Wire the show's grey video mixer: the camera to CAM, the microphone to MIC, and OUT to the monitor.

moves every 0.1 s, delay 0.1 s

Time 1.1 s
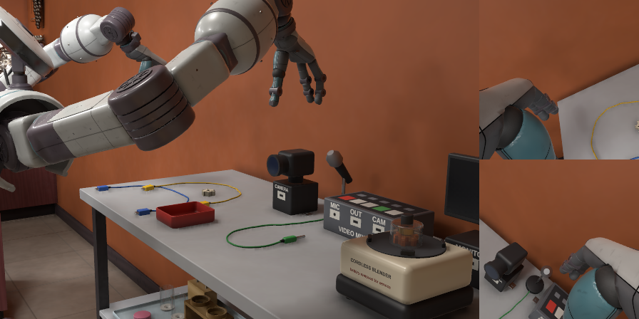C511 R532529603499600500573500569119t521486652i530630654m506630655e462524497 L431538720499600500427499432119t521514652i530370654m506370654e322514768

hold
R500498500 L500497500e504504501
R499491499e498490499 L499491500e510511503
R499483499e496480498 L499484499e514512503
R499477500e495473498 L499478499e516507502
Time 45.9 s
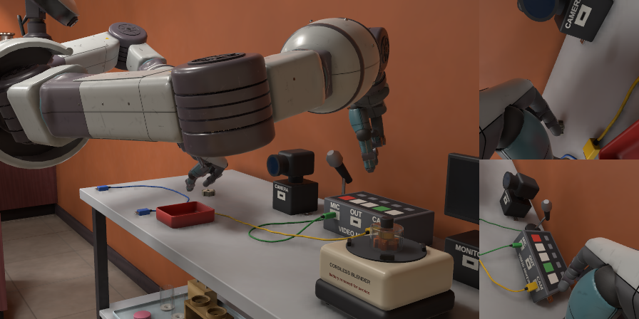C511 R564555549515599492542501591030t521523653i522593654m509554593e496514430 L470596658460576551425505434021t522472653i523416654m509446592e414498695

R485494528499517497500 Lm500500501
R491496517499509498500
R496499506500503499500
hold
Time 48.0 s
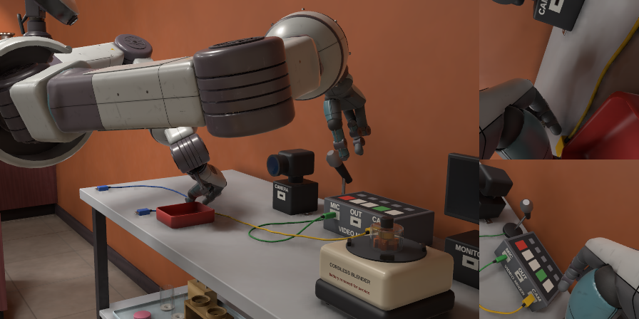C511 R559553558517598488560500580030t521523653i522593654m509554593e500511435 L469611660460576550426505433020t520470653i523413654m509446593e417507695

L500500501t502499500
Lt502496500i500504500
hold
Li500504500
Lt501497500i500504500
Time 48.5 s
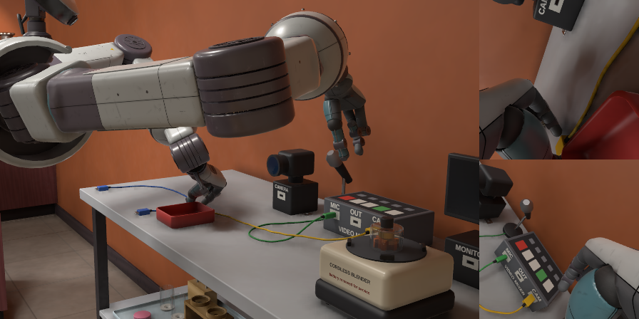C511 R559553558517598488560500580030t521523653i522593654m509554593e500511435 L469611660460577550426505433015t520467653i523417654m509446593e416507695

Lt501497500i500504500
Lt501497500i500504500
Lt501496500i500504500
Li500504500
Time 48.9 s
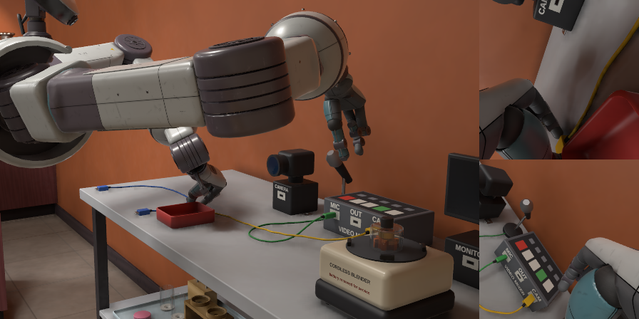C511 R559553558517598488560500580030t521523653i522593654m509554593e500511435 L469611660460576550426505433011t520465653i523421655m509446593e416507695

Lt501496500i500504500
Lt501500500i500501500
Lt502494499i501506498m500500499
Lt502488497i502512496m500501496
L500499500t502491498i501508498
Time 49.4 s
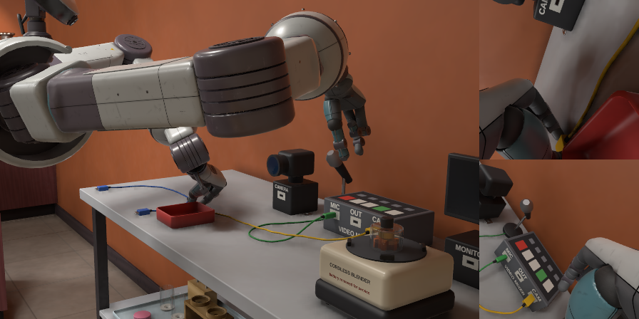C511 R559553558517598488560500580030t521523653i522593654m509554593e500511435 L469611660460576550426505433007t520463653i524425654m509446592e416507695

L500497500t502493498i501505498m500500496
L500493500m500500496
L500486500m500500496
L500480500t501494499i501506499m500500496
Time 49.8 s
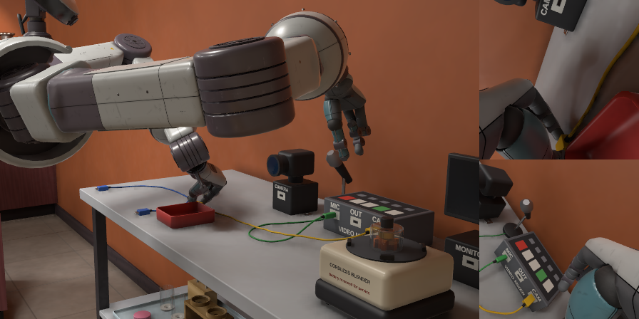C511 R559553558517598488560500580030t521523653i522593654m509554593e500511435 L469608660460577550426505433006t521462653i524424654m509446586e415505696

L499478500e493485502
L499480500m500500496e494485501
L500488500e497492500
Lt501493498i501507498m500499497e500497499
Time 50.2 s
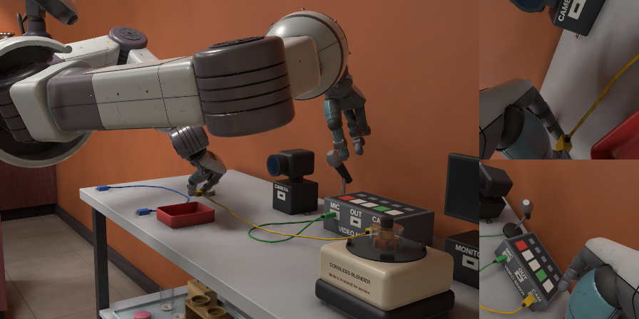C511 R559553558517598488560500580030t521523653i522593654m509554593e500511435 L469600660460577550426505433007t521462653i524424655m509446582e413500696

L501499500
hold
Lm500499499
hold
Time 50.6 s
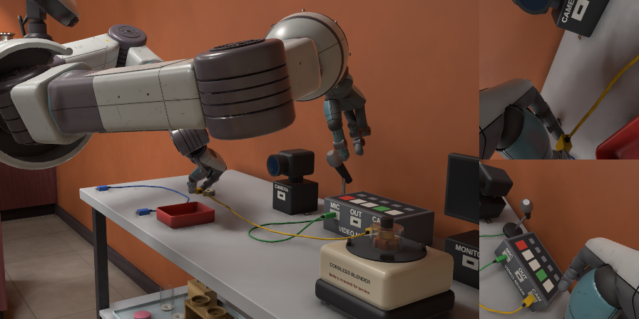C511 R559553558517598488560500580030t521523653i522593654m509554593e500511435 L469599660460577550426505433007t521462653i524424655m509445579e413499696

hold
L500501499
hold
hold
hold
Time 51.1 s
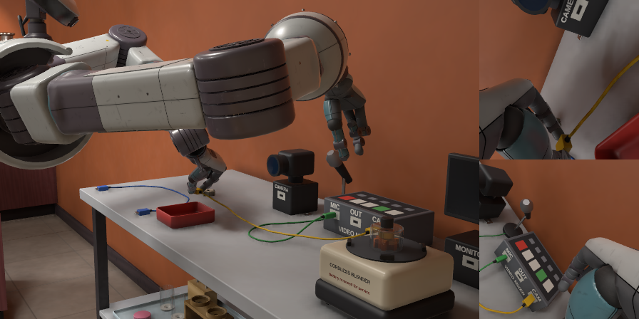C511 R559553558517598488560500580030t521523653i522593654m509554593e500511435 L469599660460576551426505433007t521462653i524424655m509444579e413500696

L508497494500510500500
L518494487500520500500
L523492483500526500500t501492498i501508498e500484495
L526492483500530500500t501490498i501510498e495482498
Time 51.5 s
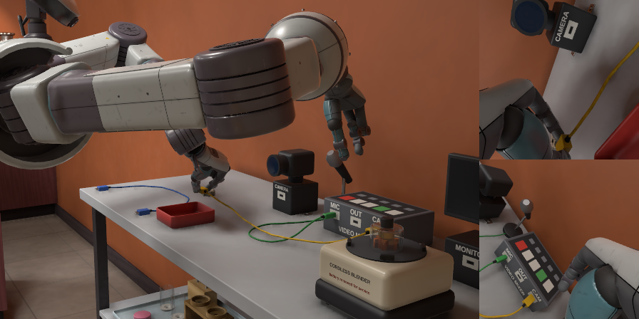C511 R559553558517598488560500580030t521523653i522593654m509554593e500511435 L476597656473576559412505454007t521462653i524424655m509444579e414496695

L526492483500531499500t501488497i501511497e489483503
L526492484499531499500t502487497i502513496e485486505
L527492484499532500500t502485496i503515495e481487508
L527492484499532500500t502483495i503516494
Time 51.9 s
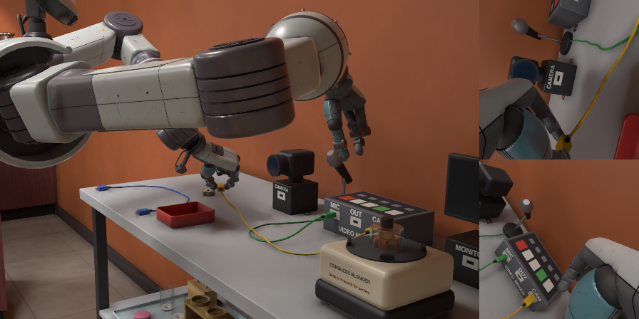C511 R559553558517598488560500580030t521523653i522593654m509554593e500511435 L489594649502576565400505498006t521461653i524425655m509444579e409489695

L527492484499532499500e473507518
L527491485499532499500e472511519
L527491487499532499500e476502513
L528491487499532499500e481495508
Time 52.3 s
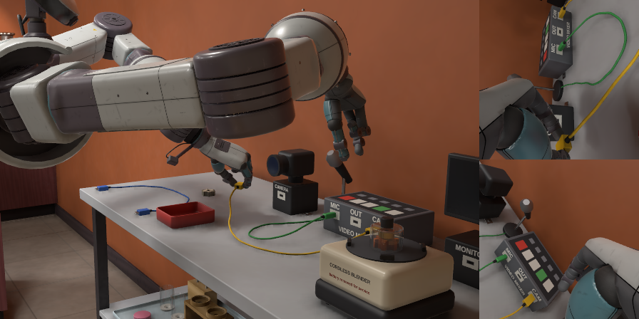C511 R559552558517598488560500580030t521523653i522593654m509554593e500511435 L502590641532576557410505544006t520461653i525425654m509444579e400490701

L528492487499532500500e487492503
L528492487499531500500e493488499
L523493489499526500500e499488496
L518494492499520500500e502489495
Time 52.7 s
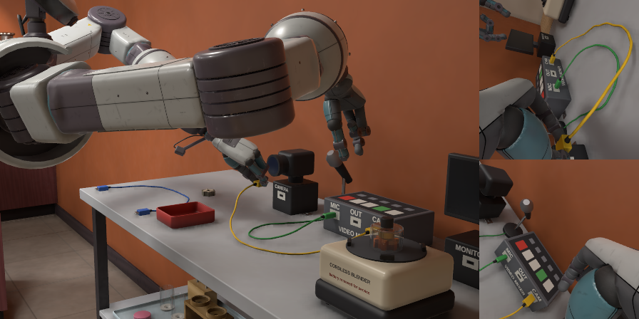C511 R559553558517598488560500580030t521523653i522593654m509554593e500511435 L514588635552576538437504578006t520461653i525425654m509444579e398485700

L510496496499512500500e501494497
Le499499500
Lt503486496i501513496
Lt503492498i500508498m500500499
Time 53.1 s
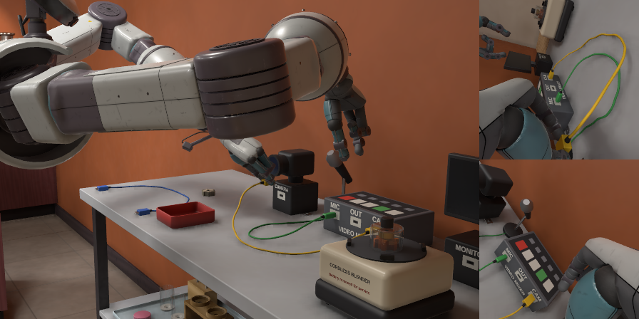C511 R559553558517598488560500580030t521523653i522593654m509554593e500511435 L517587634556577532446505584006t520461653i525425654m509444579e398483699

Lt503493499i500506499
L501500500
Li501507498
Lt501493498
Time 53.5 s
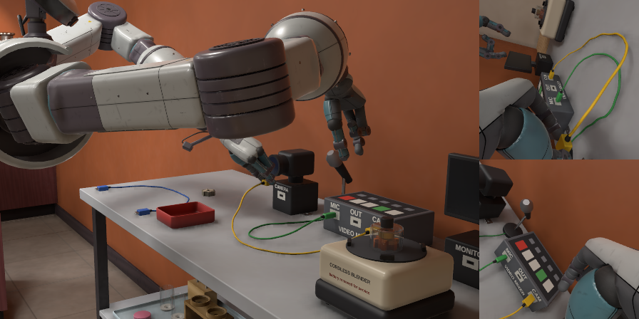C511 R559553558517598488560500580030t521523653i522593654m509554593e500511435 L517587634556577532446505584007t522462653i524424655m509444578e398483699

L500502501
L499512508499501500500
L499522516499502501500
L501529523499502502500
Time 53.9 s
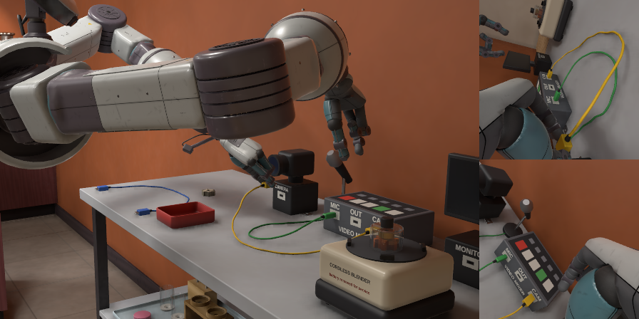C511 R559553558517598488560500580030t521523653i522593654m509554593e500511435 L517590636556577531447505584007t522462653i524424655m509444578e398485700

L504528524499502502500
L508519519
L511508513
L508501506
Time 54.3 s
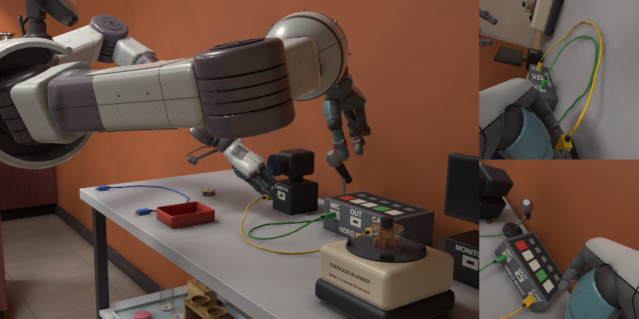C511 R559553558517598488560500580030t521523653i522593654m509554593e500511435 L520600645555578529448505585007t522462653i524424655m509444578e398493703

L503500501t500493498
hold
hold
hold
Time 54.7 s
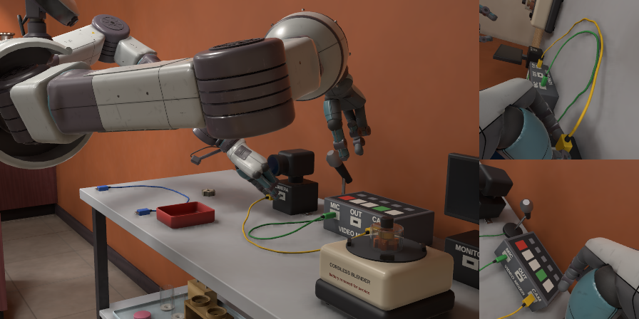C511 R559553558517598488560500580030t521523653i522593654m509554593e500511435 L521600646555578529448505585007t521462653i524424655m509444578e399493702

L502500501500499499500
L503500502
L503501502
L504500502
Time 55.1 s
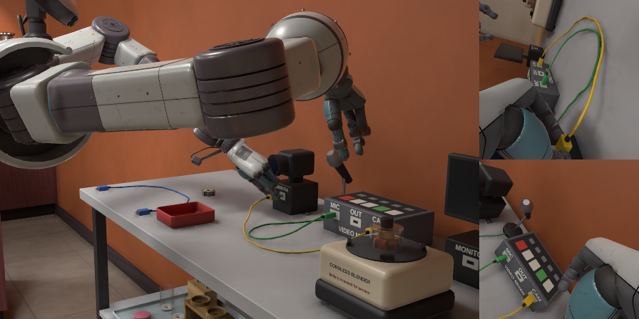C511 R559553558517598488560500580030t521523653i522593654m509554593e500511435 L522600646555578529448505585007t521462653i524424655m509444578e399494703

L504500502
L503500502t500492498i502508497m500500501
Lt499491498i501510497
Lt499489497i501511497
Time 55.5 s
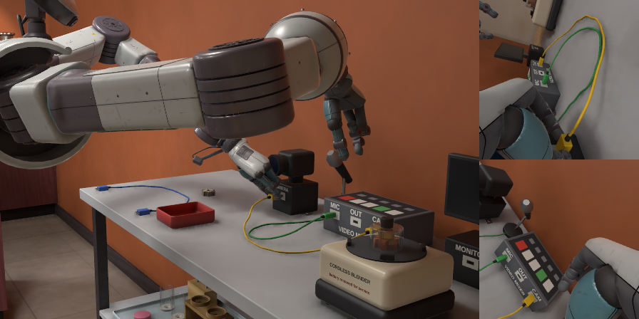C511 R559553558517598488560500580030t521523653i522593654m509554593e500511435 L522600646555578529448505585007t522462653i524425654m509444578e399494702

Lt500487496i502513496
L502501502t500481494i503519493
L503501503t503466487i506533485m500500502
L505502504t505453478i509545475m500500501
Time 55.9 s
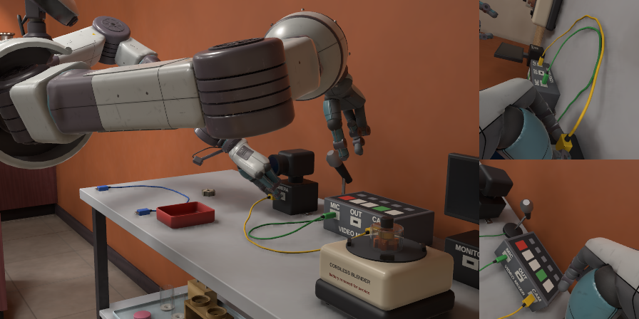C511 R559553558517598488560500580030t521523653i522593654m509554593e500511435 L523600647555578529448506585006t521461652i524425654m509444579e399494702

L506502505t506453477
L507503505m500500499
L509503506
L510504507t507453477i508545474
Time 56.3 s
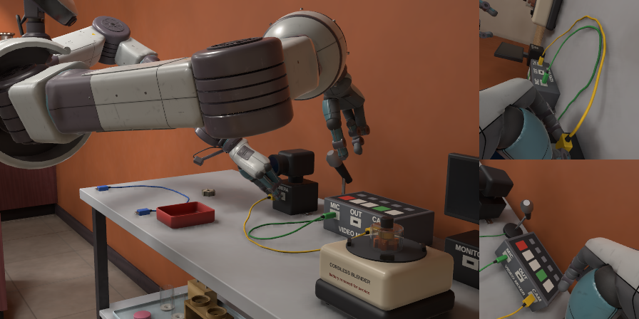C511 R558552558517598488560500580030t521523653i522593654m509554593e500511435 L523600647555578529448506585005t521460652i525426654m509444579e400494702

L511505507
L511505507
L511505508
L510505507
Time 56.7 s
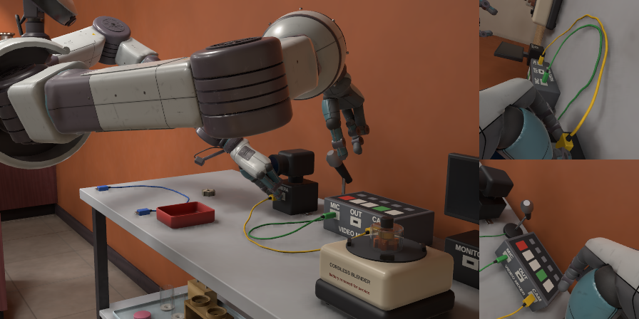C511 R558552558517598488560500580030t521523653i522593654m509554593e500511435 L524601647555578529448506585005t523460652i525426654m509444579e400494702

L507503505
L504502503
L502501502
L500500500
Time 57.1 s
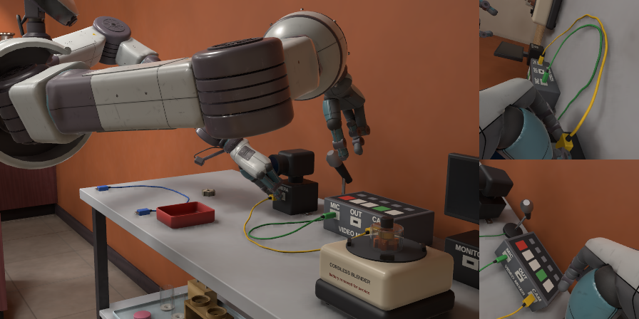C511 R559553558517598488560500580030t521523653i522593654m509554593e500511435 L523600647555578529447506585005t522460652i525426654m509444579e400494702

L500500500
hold
hold
L503501501
L505502502
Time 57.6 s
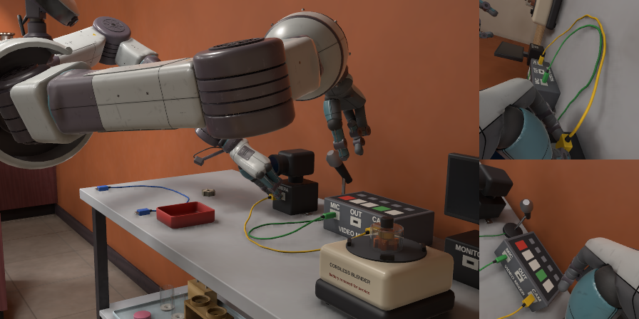C511 R559553558517598488560500580030t521523653i522593654m509554593e500511435 L523600647555578529447506585005t521460652i525426654m509444579e399494702

L506503504
L508503505
L509504506
R502502501 L511505507
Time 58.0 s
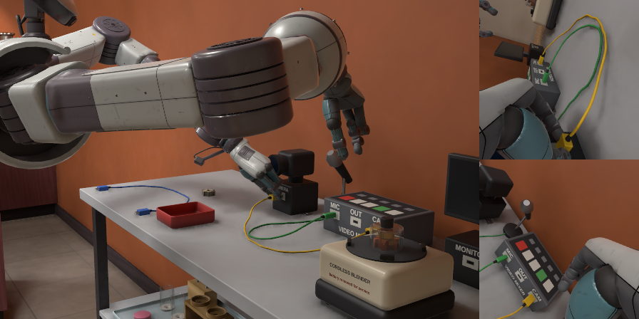C511 R558552558517598488560500580030t521523653i522593654m509554593e500511435 L523600647555578529448506585005t522461653i525426654m509444579e400494702

L512506508
L513506509
L513506509
hold
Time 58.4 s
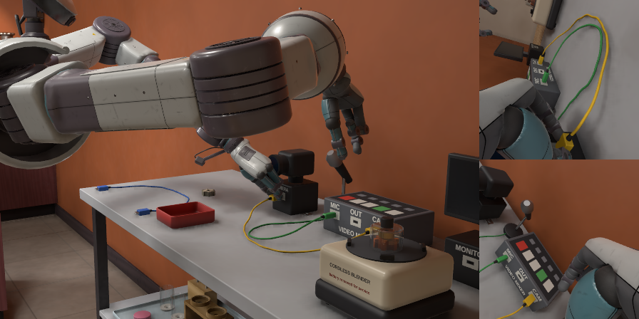C511 R558552558517598488560500580030t521523653i522593654m509554593e500511435 L524601647555578529448506585005t523461653i525426654m509444579e401494702

hold
hold
L507504505
L504502503
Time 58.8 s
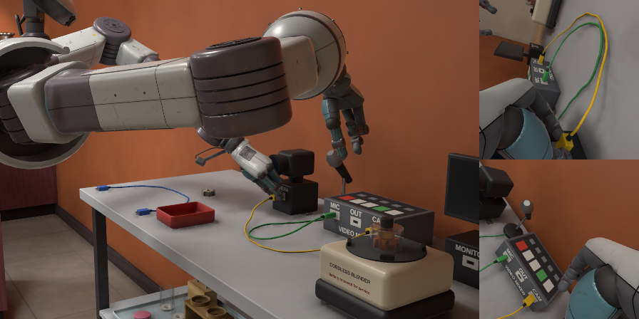C511 R558552558517598488560500580030t521523653i522593654m509554593e500511435 L524601647556578529448505585005t523461653i525426654m509444579e401495702

L500501500
L497499498e498496500
L497499498e498495500
L497499498e500496499
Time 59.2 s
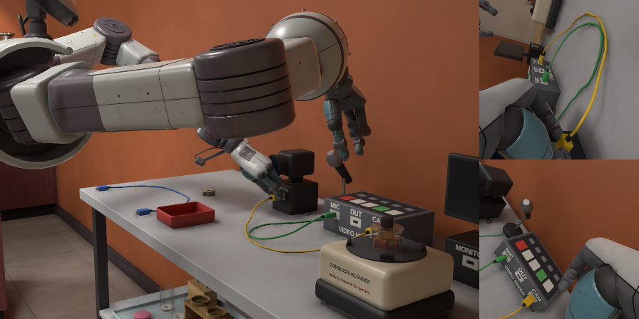C511 R559553558517598488560500580030t521523653i522593654m509554593e500511435 L524601647556578530447505585005t521461653i525426654m509444579e400494702

hold
hold
L498499498t505463485i506535483
Lt502487496i502513496
L499499499t501500500i500499500
